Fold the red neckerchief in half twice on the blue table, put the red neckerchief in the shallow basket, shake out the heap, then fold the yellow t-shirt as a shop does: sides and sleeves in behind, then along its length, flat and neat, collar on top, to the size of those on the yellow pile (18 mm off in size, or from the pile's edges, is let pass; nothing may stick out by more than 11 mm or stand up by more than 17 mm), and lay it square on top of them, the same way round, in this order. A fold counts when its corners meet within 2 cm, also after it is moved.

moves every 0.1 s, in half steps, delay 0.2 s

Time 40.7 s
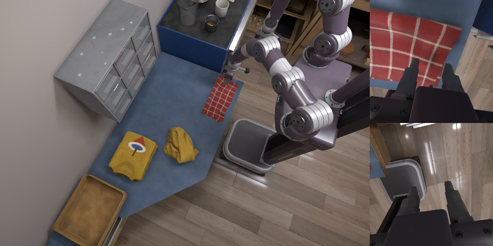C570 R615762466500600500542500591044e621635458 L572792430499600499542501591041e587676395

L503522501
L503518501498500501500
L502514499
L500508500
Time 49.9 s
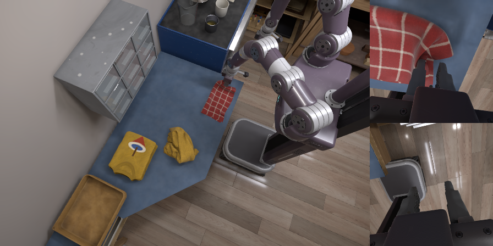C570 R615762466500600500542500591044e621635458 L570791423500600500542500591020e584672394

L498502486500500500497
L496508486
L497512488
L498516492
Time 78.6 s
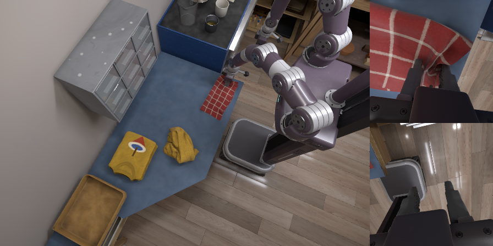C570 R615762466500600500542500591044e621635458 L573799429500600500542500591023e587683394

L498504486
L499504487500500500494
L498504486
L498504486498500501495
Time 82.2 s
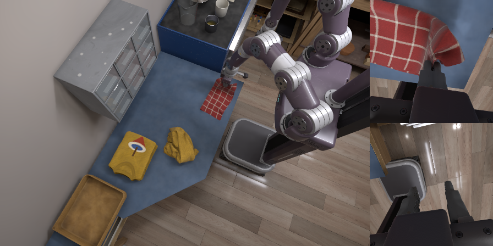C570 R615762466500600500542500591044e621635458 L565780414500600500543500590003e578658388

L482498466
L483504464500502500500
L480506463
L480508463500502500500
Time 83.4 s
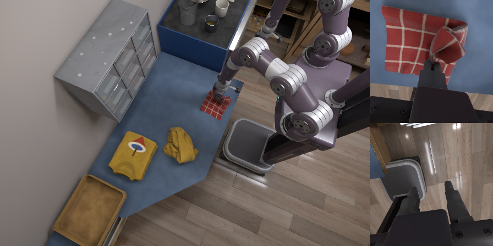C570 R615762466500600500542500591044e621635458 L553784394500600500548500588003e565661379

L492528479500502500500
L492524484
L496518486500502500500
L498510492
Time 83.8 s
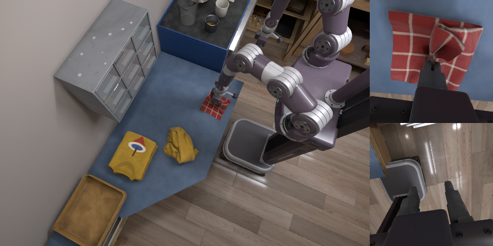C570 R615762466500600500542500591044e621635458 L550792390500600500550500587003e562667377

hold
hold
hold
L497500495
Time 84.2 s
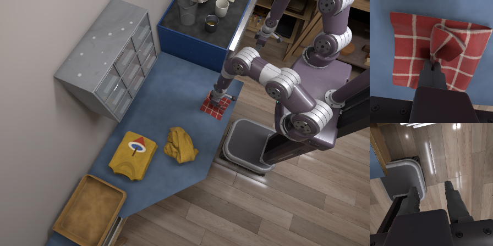C570 R615762466500600500542500591044e621635458 L550793389500600500550500586003e562668377

L496502491
L496502491
L497500493500500500520
hold
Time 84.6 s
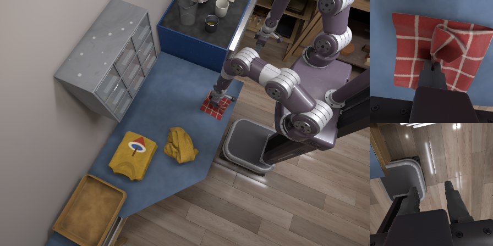C570 R614762466500600500542500591044e621635458 L549794388500600500550500587003e561669376

hold
hold
L501498497501500502540
L501498497501500502540
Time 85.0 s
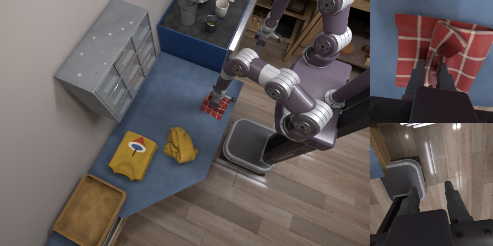C570 R615762466500600500542500591044e621635458 L549794387500600500550500587038e561669376

L501500497502500499514
hold
L499498498500500500526
hold
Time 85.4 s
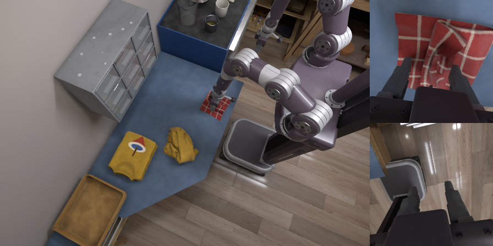C570 R615762466500600500542500591044e621635458 L549794387500600500550500586067e561669375

L502498499
hold
hold
hold
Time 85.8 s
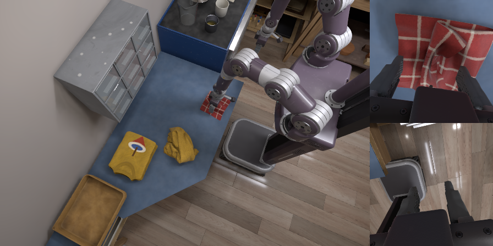C570 R615762466500600500542500591044e621635458 L549794387500600500550500586090e561669376

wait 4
L492506502
L484512503
L483512501
L482510500
L487506495
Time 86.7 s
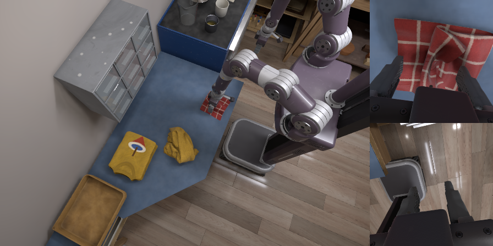C570 R615762466500600500542500591044e621635458 L547796388500600500550500586090e560672375

L491500491
L490498489
L490498483
L490498478
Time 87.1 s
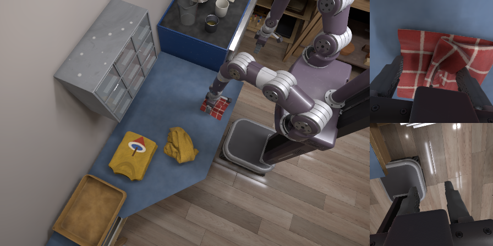C570 R615762466500600500542500591044e621635458 L544797387500600500550500586090e558673373

L489498476
L488498475
L487498473
L487500473
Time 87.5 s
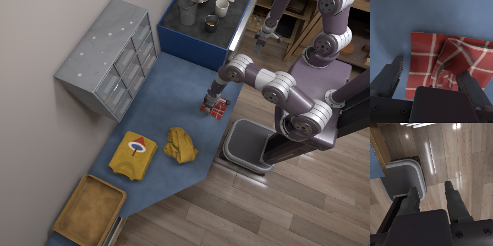C570 R615762466500600500542500591044e621635458 L541797383500600500550500586090e556672370

L489500472
L490498474
L489498476
L491498482
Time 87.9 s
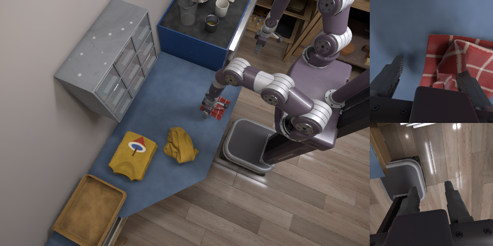C570 R614762466500600500542500591044e621635458 L538797378500600500550500586090e553672366

L495498485
L498498490
hold
hold
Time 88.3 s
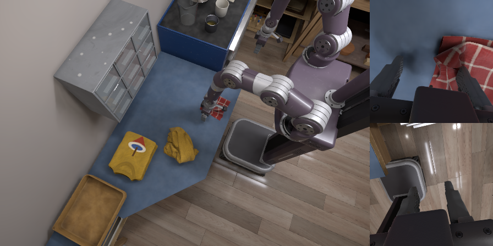C570 R614762466500600500542500591044e621635458 L536797374500600500550500586090e551672364

hold
L500490496
L498480492
L498474492
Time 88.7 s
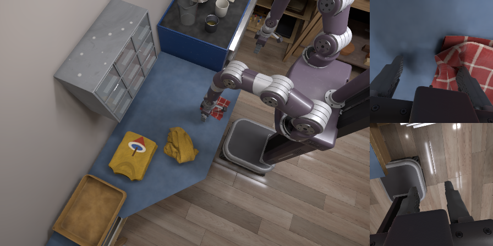C570 R614762466500600500542500591044e621635458 L536796374500600500550500586090e551671364

L499472489
L500474491
L501480493
L500488496
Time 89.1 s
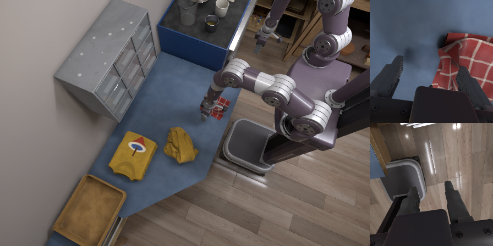C570 R615762466500600500542500591044e621635458 L536791372500600500550500586090e551666362

hold
L501498497
hold
L504500500500500500480
L521500512
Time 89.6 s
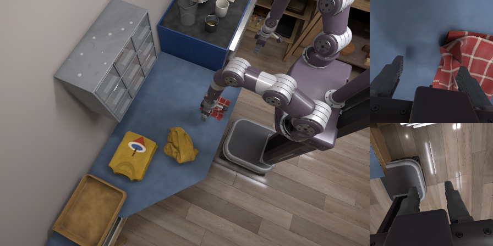C570 R614762466500600500542500591044e621635458 L536789372500600500550500586088e551664362

L541498525500500500473
L551498533
L556500535500500500479
L556502535
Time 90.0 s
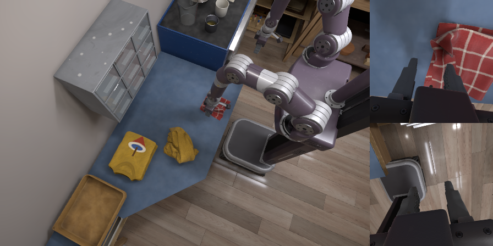C570 R614762466500600500542500591044e621635458 L544789378500600500550500586032e555664368

L551502533500500500491
L541504525
L527504516
L517510508
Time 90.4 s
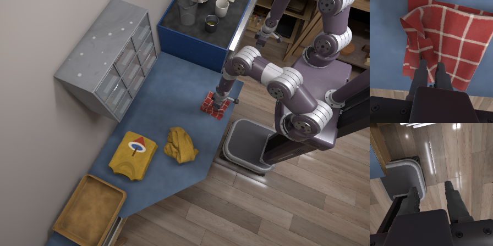C570 R615762466500600500542500591044e621635458 L553790384500600499550501587016e562664375

L509518500
L504526500
L504530498
L504526498
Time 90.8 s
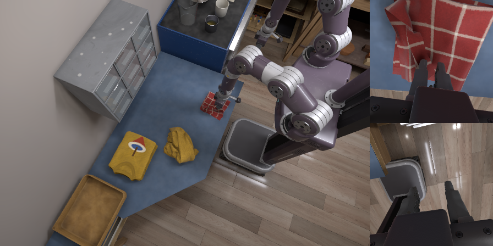C570 R614762466500600500542500591044e621635458 L556795386500600499550500587016e564668377

L502520499
L501510497
L501502497501500502503
L500502496
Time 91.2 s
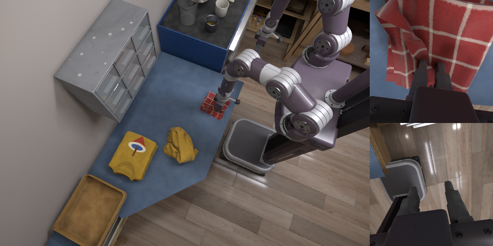C570 R615762466500600500542500591044e621635458 L556798386500600500550500587016e564672378

L500502496500500500507
L498502492
L499502489500500500510
L499502487
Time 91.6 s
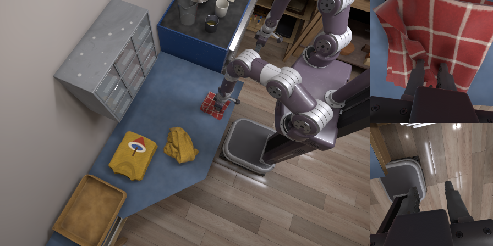C570 R615762466500600500542500591044e621635458 L556798385500600500550500586025e564672377

L498502486500500500511
L497502484
L499502483498500501513
L499502483
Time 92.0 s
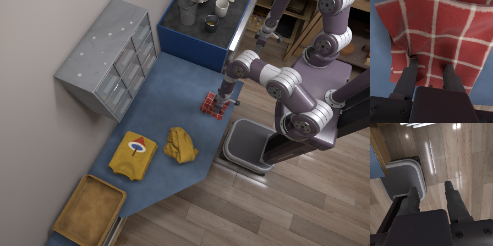C570 R615762466500600500542500591044e621635458 L555798383499600500550500586044e563672376

L498502481500500500511
L496502482
L497502484499500498510
L497502484
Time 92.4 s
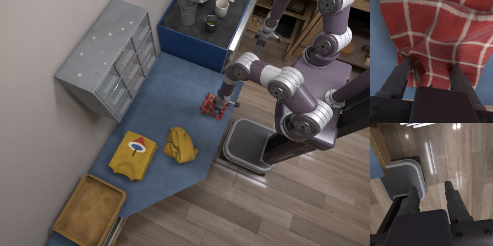C570 R615762466500600500542500591044e621635458 L554798380499600500551500586076e562672373

L499502485500498500507
L500502487
L500502487500500500503
hold
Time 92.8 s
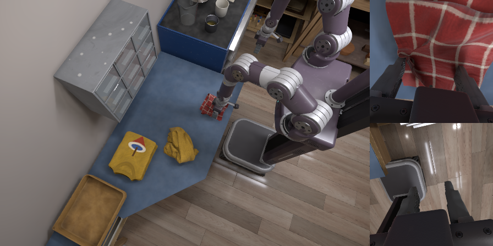C570 R615762466500600500542500591044e621635458 L553798378499600500550500587086e561672371

L501502493
hold
L499500494
L499492494
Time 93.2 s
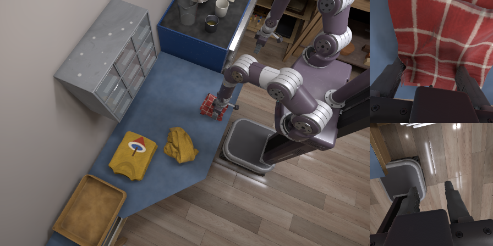C570 R615762466500600500542500591044e621635458 L553798378499600500550500587087e561672371

L498484496
L496472497
L497464495
L497464495
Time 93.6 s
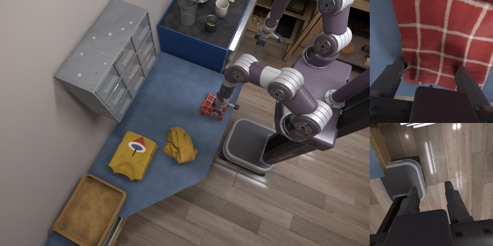C570 R614762466500600500542500591044e621635458 L553795377500600500550500587086e561669370

L498470496
L499482498
hold
hold
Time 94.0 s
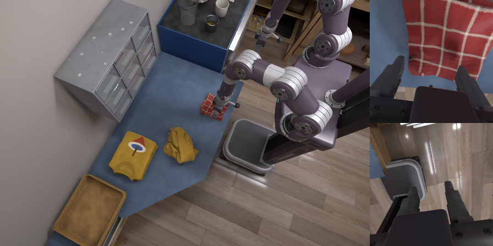C570 R615762466500600500542500591044e621635458 L552789377500600500550500587086e561663370

L492500511502500499483
L481498526
L480500532500500500463
L475500541
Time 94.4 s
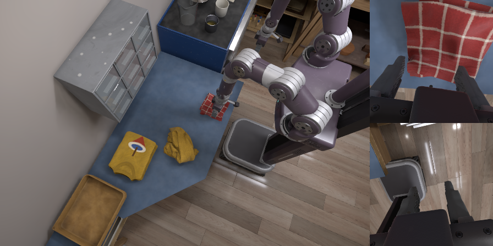C570 R615762466500600500542500591044e621635458 L550789380499600500550500587069e559663372

L471500547502500499479
L470498549
L472498549500500500484
L474500543
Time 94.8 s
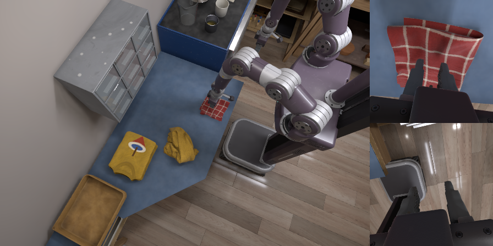C570 R615762466500600500542500591044e621635458 L543789391500600500550500587014e560666375

L479500534501500502496
L485500525
L492504517
L498512505
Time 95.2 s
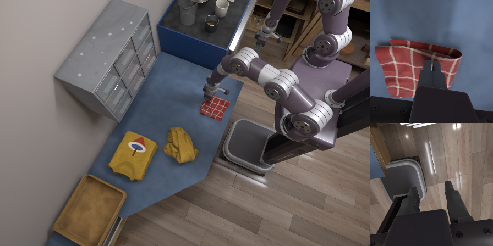C570 R614762466500600500542500591044e621635458 L539790398500600500550500587003e561669377

L501518502502500499500e494520505
L502526499e492524506
L502528499
L502522499
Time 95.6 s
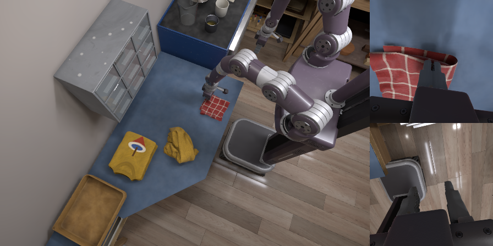C570 R615762466500600500542500591044e621635458 L539794399500600500550500587003e560674378

L503512501
L504506500
L504504505
L506500508
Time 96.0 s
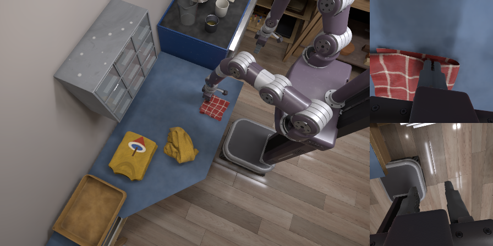C570 R615762466500600500542500591044e621635458 L540797400500600500550500587003e561677378

L506498508
L509498509
L510498511
L509498509
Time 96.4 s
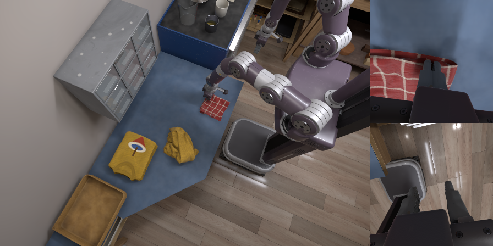C570 R614762466500600500542500591044e621635458 L541798402500600500550500587003e562678379

L508498507
L507498506
L504498505
L503498501
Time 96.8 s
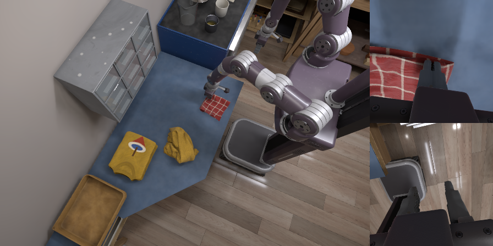C570 R614762466500600500542500591044e621635458 L543798404500600500550500587003e563678381

hold
hold
L501482497
L500466496
L500464496
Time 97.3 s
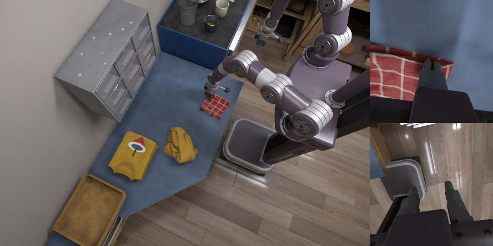C570 R614762466500600500542500591044e621635458 L543797404500600500550500587003e563677381

L503472492
L505484478
L507494459500502500500
L511500435
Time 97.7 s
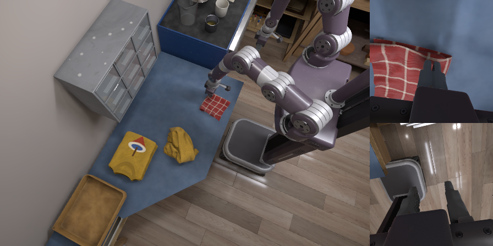C570 R615762466500600500542500591044e621635458 L543791402500600500550500587003e563670380

L515500415500502500500
L518500407500504500500
L521502408
L517504423498502501500
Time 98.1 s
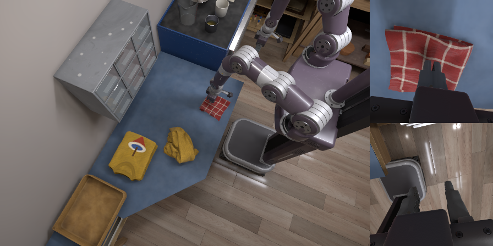C570 R614762466500600500542500591044e621635458 L545791389500600501552499586003e558666375

L512506441
L511514462499502498500
L508524479
L506528489
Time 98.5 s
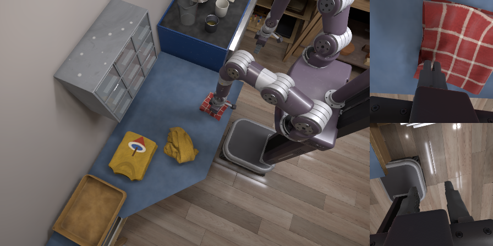C570 R615762466500600500542500591044e621635458 L549793373500600500553500585003e554666369

L505526491
L507514492
L507504492
L510500493
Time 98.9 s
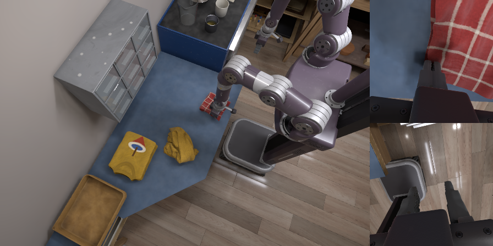C570 R614762466500600500542500591044e621635458 L550798371500600500553500585003e553671369

L512498492
L512498492
L508500494
L506500495
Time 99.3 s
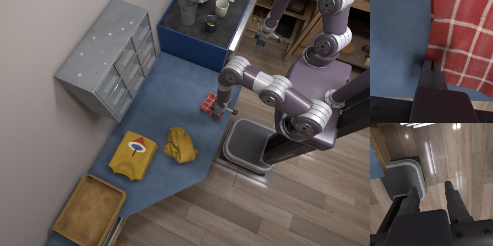C570 R615762466500600500542500591044e621635458 L552798370500600500553500585003e553671369

L506498495
L503488496
L501478497
L499470498
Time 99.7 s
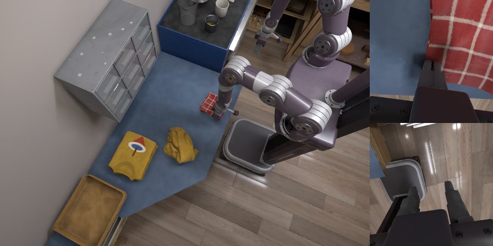C570 R614762466500600500542500591044e621635458 L553798369500600500553500585003e553670369

L498468501500500500507
L496470511
L495472522500500500512
L493476537
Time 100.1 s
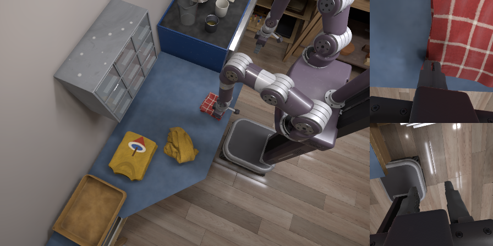C570 R615762466500600500542500591044e621635458 L552792370500600500553500585010e554664369

L489478547500502500509
L491482546
L491486537
L497492521
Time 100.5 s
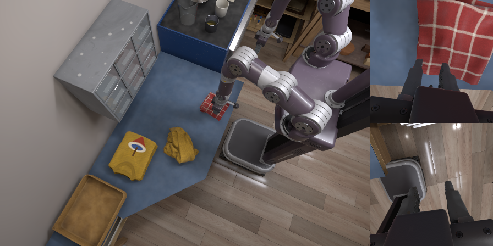C570 R615762466500600500542500591044e621635458 L550786380500600500554500584030e558660373

hold
hold
hold
L508500516500500500505
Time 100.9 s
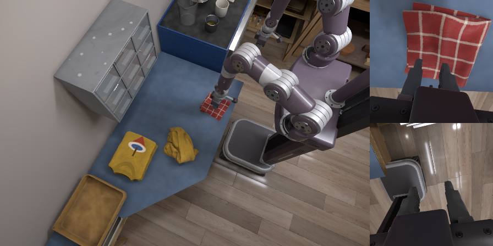C570 R615762466500600500542500591044e621635458 L550786383500600500554500584030e559660374

L514504535500500500511
L519506546501498502500
L521508550501496502505
L520510548
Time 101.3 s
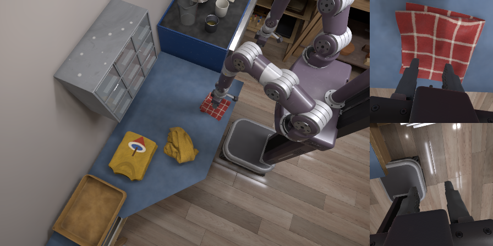C570 R614762466500600500542500591044e621635458 L552786388500600500554500584041e563661378

L518512542500498500500
L515514533500498500500
L510514522
L506518508
